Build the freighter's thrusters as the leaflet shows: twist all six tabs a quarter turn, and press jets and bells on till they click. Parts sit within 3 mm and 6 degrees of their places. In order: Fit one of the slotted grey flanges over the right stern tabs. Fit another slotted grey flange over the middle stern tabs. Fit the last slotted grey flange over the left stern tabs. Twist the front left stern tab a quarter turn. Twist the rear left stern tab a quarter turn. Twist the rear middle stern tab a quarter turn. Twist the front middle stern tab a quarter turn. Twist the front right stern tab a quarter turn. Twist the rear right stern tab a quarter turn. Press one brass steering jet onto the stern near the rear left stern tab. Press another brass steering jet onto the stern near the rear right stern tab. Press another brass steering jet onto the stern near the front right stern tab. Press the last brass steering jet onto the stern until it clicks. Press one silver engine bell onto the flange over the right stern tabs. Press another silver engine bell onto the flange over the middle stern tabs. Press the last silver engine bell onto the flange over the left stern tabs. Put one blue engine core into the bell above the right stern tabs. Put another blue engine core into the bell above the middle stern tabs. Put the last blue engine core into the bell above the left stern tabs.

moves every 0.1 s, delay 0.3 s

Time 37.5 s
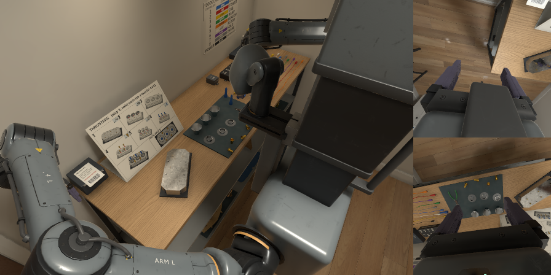C548 R543654456500600500444500417094e614579428 L398662322500600500556500583094e452592271

hold
R500499500 L500499500
R500495500e500495500 L500495500e500495500
R500490500e500490500 L500490500e500490500
R500486500e500486501 L500486500e500486500
R500483500e500483500 L500483500e500483500
R500479500e499479499 L500479500e500480501
R500475500e499477498 L499475500e501478502
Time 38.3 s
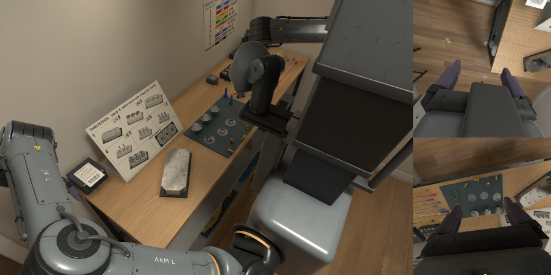C548 R543651456500600500444500417094e614575428 L398659322500600500556500583094e452588271

R500476500e499478499 L500475500e501478501
R500477500e499479499 L500477500e501479501
R500480500e500480500 L500481500e500480500
R500481500e500480501 L500482500e500480500
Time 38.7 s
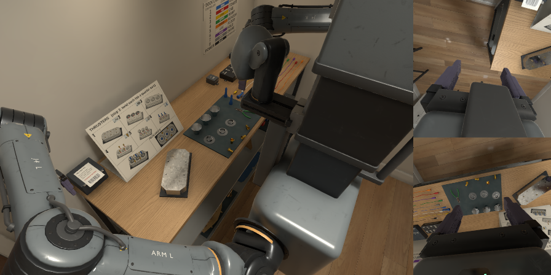C548 R543642456500600500444500417094e614568427 L398650322500600500556500583094e453581272

R500481500e500480501 L500480500e500480500
R500479500e499479500 L500478500e500480500
R500480500e500479500 L500480500e500480500
R500479500e500479500 L500480500e500479500
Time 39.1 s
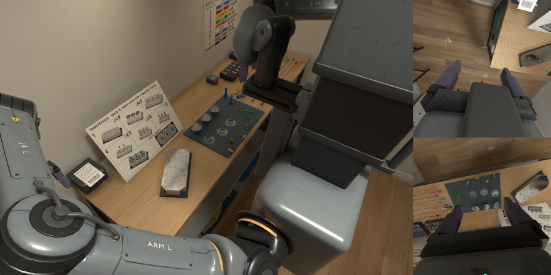C548 R543633456500600500444500417094e614559427 L398641321500600500556500583094e453572272

R500480500e500480501 L500480500e500479500
R500479500e500479500 L500479500e500479500
R500479500e500479499 L500479500e500479500
R500480500e500479500 L500480500e500480500
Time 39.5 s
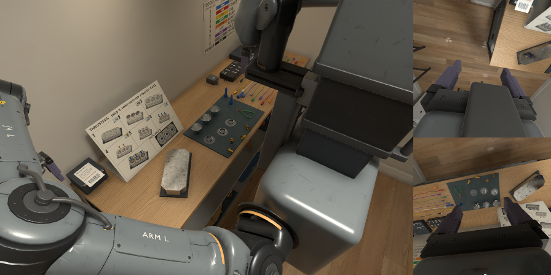C548 R543624456500600500444500417094e613550427 L398632321500600500556500583094e453563272

R500480500e500480500 L500480500e500480500
R500481500e500481501 L500481500e500481500
R500481500e500481500 L500480500e500481500
R500480500e500480500 L500480500e500480500
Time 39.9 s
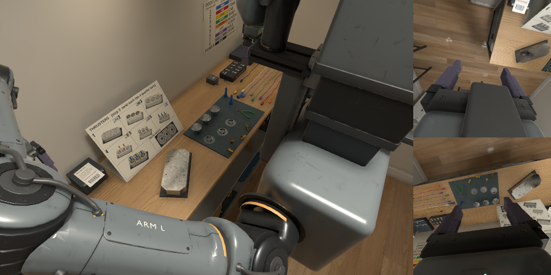C548 R543613456500600500444500417094e613538427 L398622321500600500556500583094e453551272

R500480500e500480500 L500481500e500480500
R500480500e500480500 L500481500e500480500
R500481500e500480500 L500480500e500480500
R500480500e500480500 L500480500e500480500
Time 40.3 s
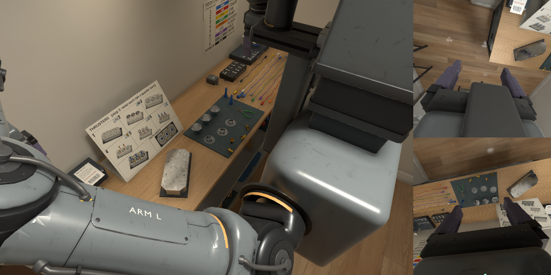C548 R543605456500600500444500417094e613529427 L398613321500600500556500583094e453543272

R500480500e500480501 L500481500e500481500
R500481500e500481501 L500481500e499481499
R500484500e500481502 L500483500e499481498
R500489500e501485503 L500488500e499484498
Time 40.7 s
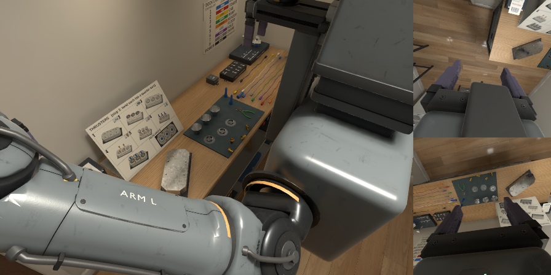C548 R543597456500600500444500417094e614523427 L398605322500600500556500583094e453536272

R500493500e500491502 L500493500e499491499
R500497500
hold
hold
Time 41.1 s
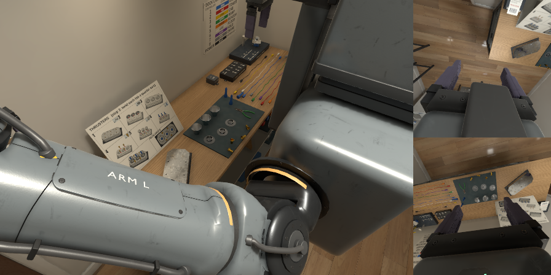C548 R543590456500600500444500417094e614514428 L398598322500600500556500583094e452527271

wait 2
B500499501
B501494509
B503485522
B505474536
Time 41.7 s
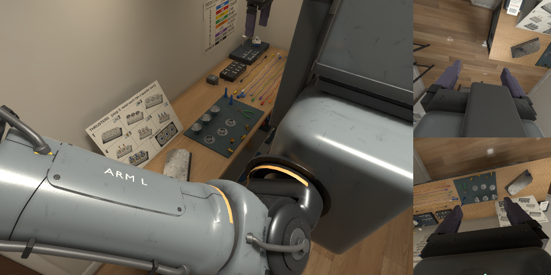C548 R543589456500600500444500417094e614514428 L398598322500600500556500583094e452527271

B506465548
B508458559
L500500500 B510453566
B511450571
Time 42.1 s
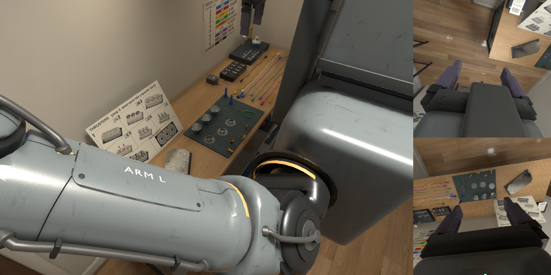C548 R537589460500600500449500414094e610514437 L400597317500600500551500586094e458527270

B511449572
B510451570
B509454566
B508460558
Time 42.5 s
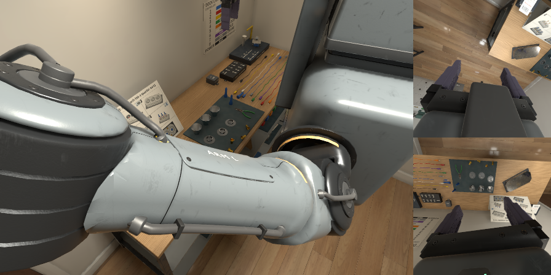C548 R518589472500600500467500406094e593514463 L412598305500600500533500594094e478528270

B507467547
B505475534
B503485521
hold
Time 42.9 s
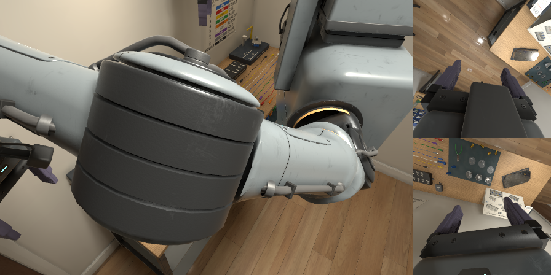C548 R494589480500600500488500401094e568514489 L427598294500600500512500599094e500528274

hold
hold
hold
hold
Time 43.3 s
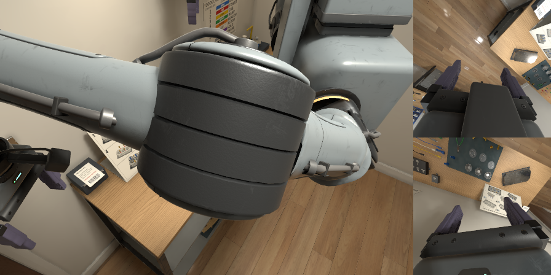C548 R488589481500600500494500400094e563514493 L431597292500600500506500600094e504527276

L501507500e502500498
L503515500e503503493
L506526500e502509486
L507536500e501515481
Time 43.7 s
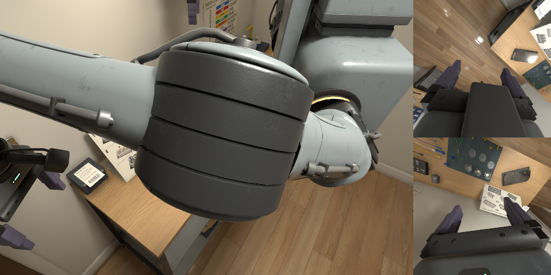C548 R488589481500600500493500400094e563514493 L431598292500600500507500600094e504527276

L509543499e500518480
L509545499
L509545499
L509545499
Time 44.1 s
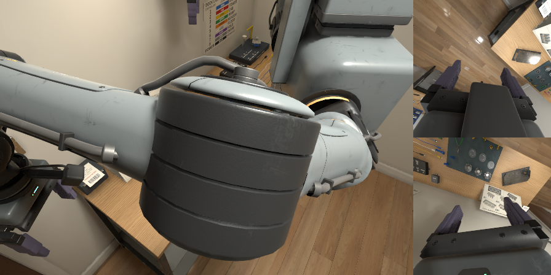C548 R488589481500600500494500400094e563514493 L433611292500600500507500600094e504533269

L509545500e496528484
L509545500e496531484
L509545499e496532485
L509544499e497530488
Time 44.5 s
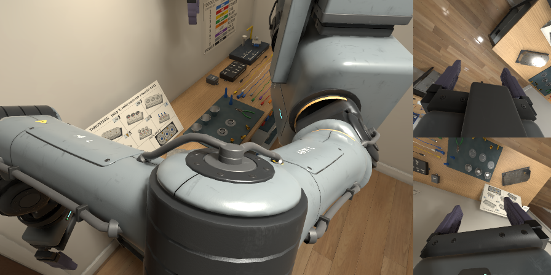C548 R488589481500600500494500400094e563514493 L437628291500600500507500600094e503540263

L509545499e497530490
L509545499e498529491
L509543499e498527493
L508539500e498527495
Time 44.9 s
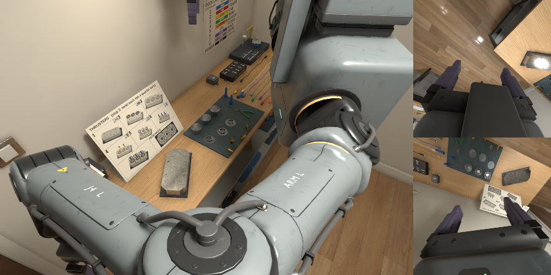C548 R488589481500600500494500400094e563514493 L441651291500600500507500600094e501557256

L506530500e499522496
L504519499e499511499
L502509499
hold
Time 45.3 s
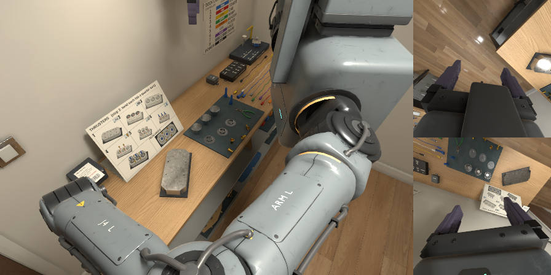C548 R488589481500600500494500400094e563514493 L445669291500600500506500600094e500569254

hold
hold
hold
hold
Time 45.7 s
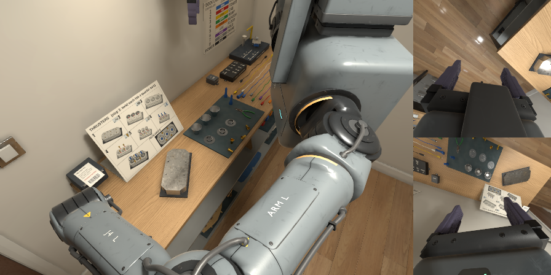C548 R488589481500600500494500400094e563514493 L446673291500600500507500600094e500569254

R500501502
R501504507500500501500
R502508513499499502500
R504514520499498502500
R505519525499498502500
R507526529499497502500
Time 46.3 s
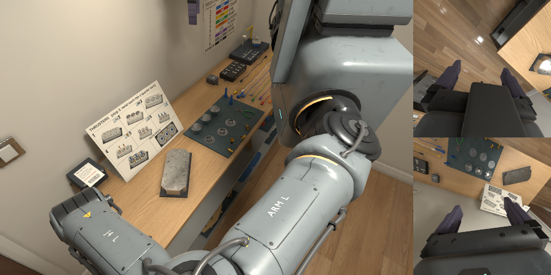C548 R488590483499600500494500400094e564515494 L446673291500600500507500600094e500569254

R508533530499496503500
R510540530500495503500e513533526
R512548527500493502500e511538527
R513556522499490501500e509542526
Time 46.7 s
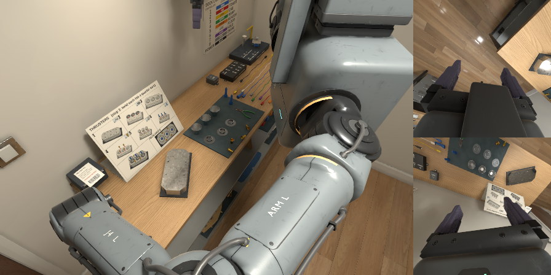C548 R491600495496600497498497400094e568522501 L446672291500600500507500600094e500569254

R513562515499488500500e506546525
R512567506499486500500e501550522
R511571496499483499500e498553520
R510572486499480499500e493554516
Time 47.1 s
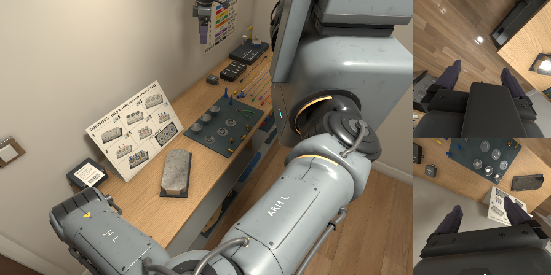C548 R496626506494600494513495401094e573543515 L446673291500600500507500600094e500569254

R508570476500478499500e487554512
R506567468500475499500e483554509
R504561461500473499500e478551505
R503554457501472499500e475548502
